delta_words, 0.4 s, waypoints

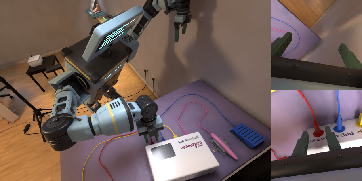R -4 603 284, 4 98 -17, 98 0 21, 38. L 223 342 785, 0 100 0, 55 0 83, 110. Base. Camera 681, -9 69 72, 99 13 0

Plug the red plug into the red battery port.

R left 10 up 54 away 49 tipaway 0 L right 0 B500500500
